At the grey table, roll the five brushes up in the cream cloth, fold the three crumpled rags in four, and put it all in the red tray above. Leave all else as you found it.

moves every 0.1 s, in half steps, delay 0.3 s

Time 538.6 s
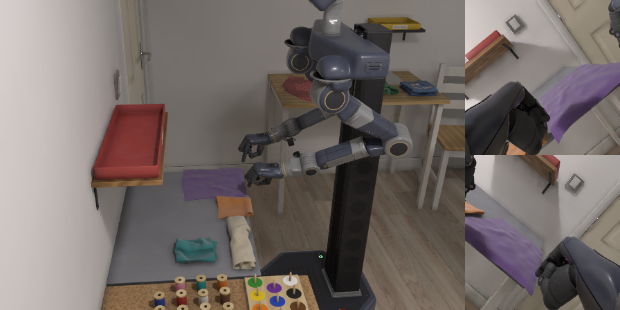C527 R513727691446583484421444475000t521544580i517547624m506544575r490540566l477539560e629668705 L517727639444583507582556490000t521456581i518453624m506456575r490460566l478461560e637672616

R498502500 L498500500
hold
R498500500
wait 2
Li499499500
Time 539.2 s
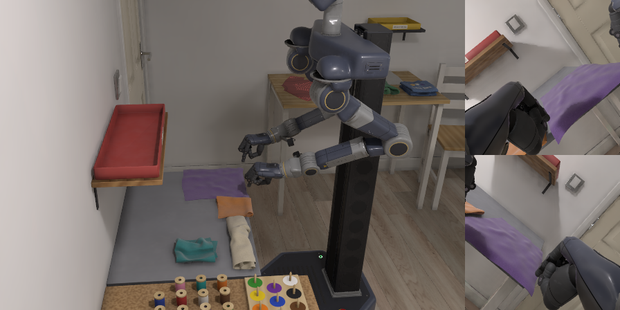C527 R512727691446583484421444475000t521544580i517547624m506544575r490540566l477539560e629669705 L517727639444583507582556490000t521456581i518453624m506456575r490460566l478461560e637672616

Lt500499507i499491503m500500504
Lt498508529i498473505m499497520
Lt495532542i500455503m499477541
Lt495551533i505457499m500445544l501500500
Lt497544514i505472497m501449528
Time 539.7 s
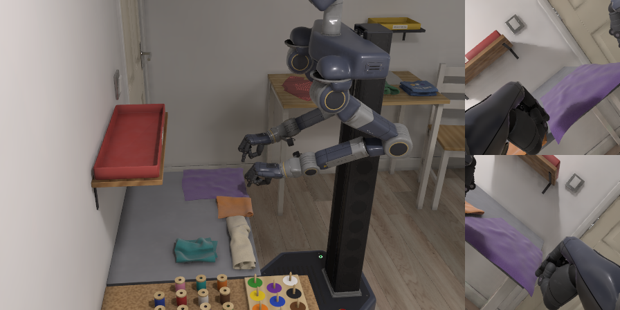C527 R512727691446583484421444475000t521544580i517547624m506544575r490540566l477539560e629669705 L517727639444583507582556490000t521456592i516443627m505457582r490460566l478461560e637672616

Li505484496m501467507
Lt499511497i504489497m501483499
hold
Ri500501500
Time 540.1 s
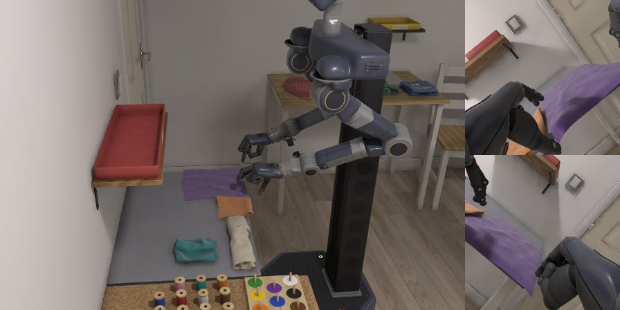C527 R512727691446583484421444475000t521544580i517547624m506544575r490540566l477539560e629669705 L517727639444583507582556490086t516505625i521403627m506405626r490460566l478461560e637672616

Rt500500507i499508503m500500503 Lt500501500m500499500
Rt498494526i500523505m500501518
Rt496472541i501542503m499519539l501500500
Rt495449534i503543499m500550544
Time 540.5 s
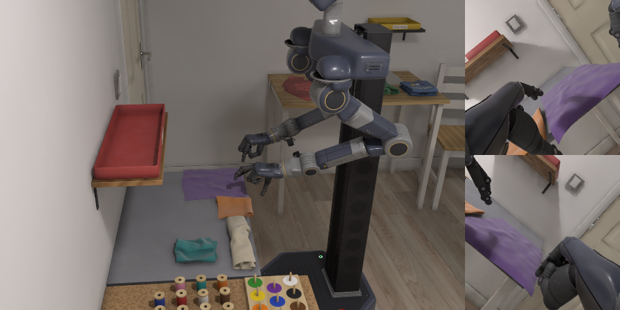C527 R512727691446583484421444475000t521544580i517547624m506544575r490540566l477539560e629669705 L517727639444583507582556490096t515512623i524394624m506394625r490460566l478461560e637672616

Rt497454517i505533496m501558529
Rt498472502i506518496m502542510
Rt499489498i504508498m501519500
hold
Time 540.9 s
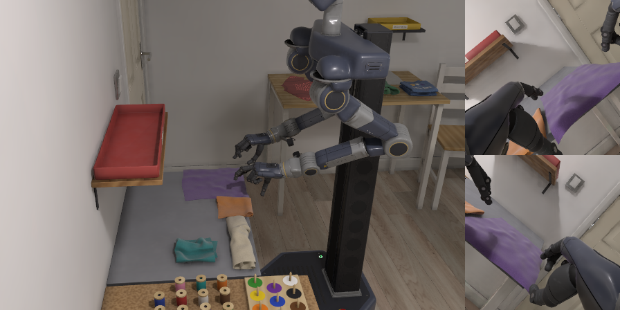C527 R512727691446583484421444475063t516507625i519593627m505576622r490540566l478539560e629669705 L517727639444583507582556490096t515512623i524394624m506394625r490460566l478461560e637672616

Rt500497499
Rt500503501i500496501m500496500 Lt500497501i500503501m500504500
R500504500m500495500 L500504500t500496501i500505501m500506500
R500506502t500508501i500494501m500494500 L500506500t500493501i500508501m500506500
R500508502i500495500m500495500 L500508500m500506500
